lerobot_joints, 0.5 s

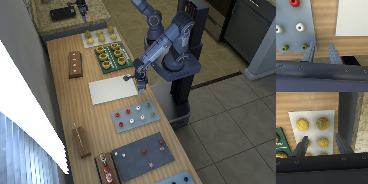R joints 28 40 13 53 -28 82 -15, 551 -471 172, 0 0 -100, -1 -100 0, 67. L joints 0 16 -16 113 -20 48 -12, 387 320 102, 0 0 -100, -17 -99 0, 33. Torso joints 536. Base. Camera 718 1142 1191, -23 -59 -78, -93 36 0
{"right_j1.pos": 28.0, "right_j2.pos": 39.6, "right_j3.pos": 13.3, "right_j4.pos": 52.9, "right_j5.pos": -27.6, "right_j6.pos": 82.3, "right_j7.pos": -15.2, "right_grip.pos": 61, "left_j1.pos": -0.1, "left_j2.pos": 15.6, "left_j3.pos": -15.9, "left_j4.pos": 113.0, "left_j5.pos": -20.1, "left_j6.pos": 48.2, "left_j7.pos": -12.0, "left_grip.pos": 30, "t1.pos": 535.8, "forward.pos": 0.0, "left.pos": 0.0, "turn_left.pos": 0.0}

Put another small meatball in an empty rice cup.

{"right_j1.pos": 28.0, "right_j2.pos": 39.6, "right_j3.pos": 13.3, "right_j4.pos": 52.9, "right_j5.pos": -27.7, "right_j6.pos": 82.3, "right_j7.pos": -15.1, "right_grip.pos": 61, "left_j1.pos": 14.4, "left_j2.pos": 19.5, "left_j3.pos": -21.4, "left_j4.pos": 100.2, "left_j5.pos": -12.1, "left_j6.pos": 50.6, "left_j7.pos": -18.8, "left_grip.pos": 30, "t1.pos": 535.8, "forward.pos": 0.0, "left.pos": 0.2, "turn_left.pos": 0.0}
